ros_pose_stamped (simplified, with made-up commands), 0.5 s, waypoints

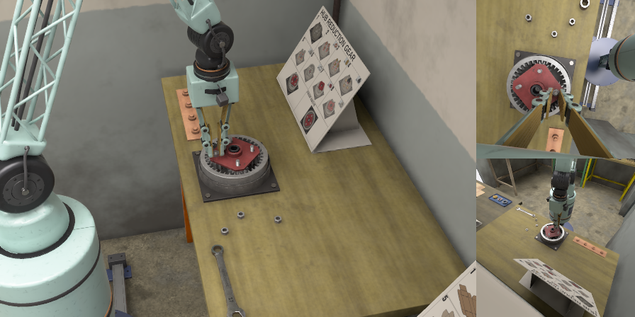R 210 -475 897, 0 0 -100, -2 100 0, 17. Camera -1043 -289 1938, 74 -15 -65, -20 -98 -1
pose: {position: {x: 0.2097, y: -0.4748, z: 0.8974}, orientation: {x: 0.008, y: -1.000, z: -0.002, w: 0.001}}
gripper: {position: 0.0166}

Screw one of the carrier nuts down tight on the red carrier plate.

pose: {position: {x: 0.2096, y: -0.4689, z: 0.8976}, orientation: {x: 0.399, y: -0.917, z: -0.001, w: 0.002}}
gripper: {position: 0.0316}
